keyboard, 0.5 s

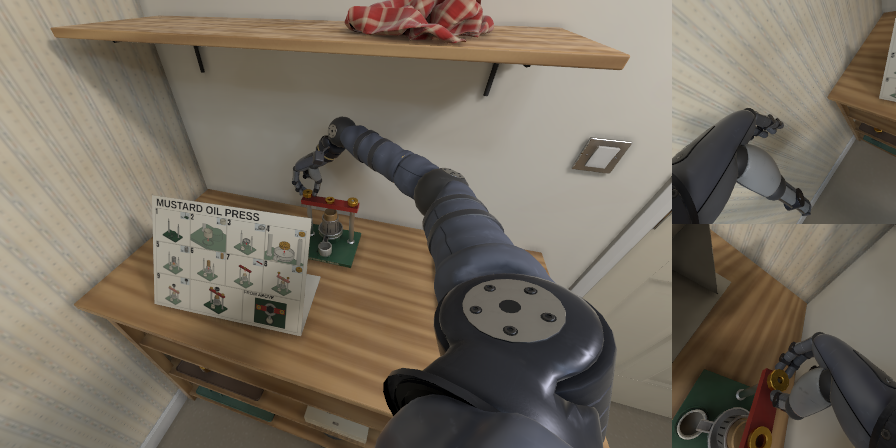R -84 475 697, 1 100 -1, -92 1 40, 23, tips 14 28 124, 24 67 125, 6 65 124, -10 40 62, -21 39 56. L -543 240 75, 0 100 0, 73 0 -68, 96, tips 15 12 123, 21 -106 124, 4 -106 125, -13 -107 122, -28 -104 102. Base. Head -47 41. Camera 669, 0 66 75, 100 0 0

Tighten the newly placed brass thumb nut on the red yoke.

R> f1 e45 x15 thumb 1 -4 2 index 1 1 1 middle 0 1 1 ring 0 0 -3 little -1 1 -2
